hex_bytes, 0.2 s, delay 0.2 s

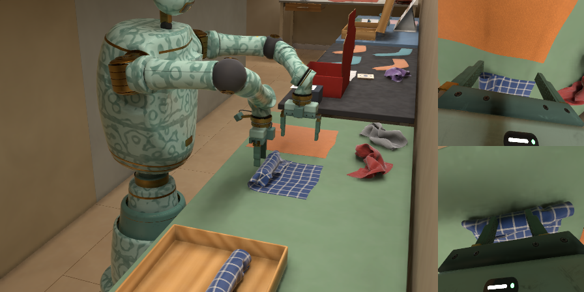R 134 659 1508, 0 100 1, 35 -1 94, 59. L 285 630 1654, 0 100 0, 93 0 -37, 110. Base. Camera 1512, 0 38 93, 100 0 0

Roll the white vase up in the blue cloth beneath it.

7957FF7DE800800800763800800800800800800000800800800
